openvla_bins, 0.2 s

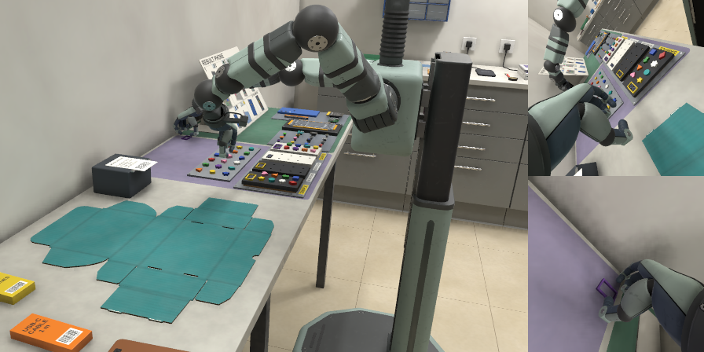R -278 -143 1881, -3 93 36, -92 -17 34, 19, tips 14 17 91, 14 62 91, 5 37 63, -9 34 56. L -92 -53 1350, -3 93 36, -27 34 -90, 17, tips 14 -19 91, 14 -60 92, 6 -37 62, -9 -34 56. Base. Camera 557, 4 -93 -36

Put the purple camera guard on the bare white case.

127 134 131 128 125 127 61 128 128 128 128 128 128 128 128 128 128 128 128 128 128 128 128 128 128 55 128 128 128 128 128 128 128 128 128 128 128 128 128 128 128
